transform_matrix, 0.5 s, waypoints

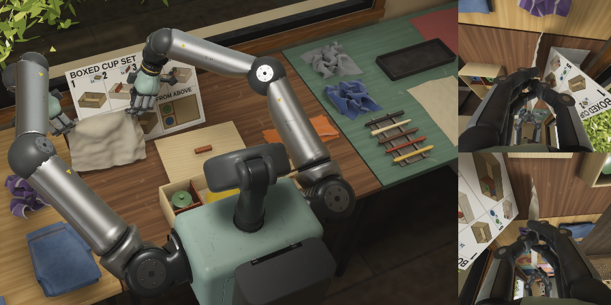R 636 79 263, -3 38 -92, -100 -3 2, 0, tips 0 -5 146, 23 -3 145, 0 11 149, -23 -1 145. L 638 290 277, 1 -34 -94, 100 4 -1, 0, tips 0 2 144, 23 -1 145, 0 -11 149, -23 -1 145. Base. Camera -525 382 1554, 55 -30 -78, -42 -91 5
right matrix: 0.014 -0.999 -0.033 0.636 -0.924 -0.025 0.381 0.079 -0.381 0.025 -0.924 0.263; gripper: 0.000; thumb: 0.000 -0.005 0.146; index: 0.023 -0.003 0.145; middle: 0.000 0.011 0.149; ring: -0.023 -0.001 0.145
left matrix: -0.035 0.999 0.007 0.638 0.938 0.036 -0.344 0.290 -0.344 -0.006 -0.939 0.277; gripper: 0.000; thumb: 0.000 0.002 0.144; index: 0.023 -0.001 0.145; middle: 0.000 -0.011 0.149; ring: -0.023 -0.001 0.145
base: 0.000 0.000 0.000

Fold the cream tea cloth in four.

right matrix: 0.014 -0.999 -0.034 0.640 -0.938 -0.025 0.346 0.076 -0.347 0.027 -0.938 0.268; thumb: 0.000 0.005 0.141; middle: 0.000 -0.001 0.144
left matrix: -0.011 1.000 -0.003 0.642 0.939 0.009 -0.345 0.292 -0.345 -0.007 -0.939 0.272; thumb: 0.000 -0.003 0.141; index: 0.023 -0.002 0.145; middle: 0.000 -0.002 0.145
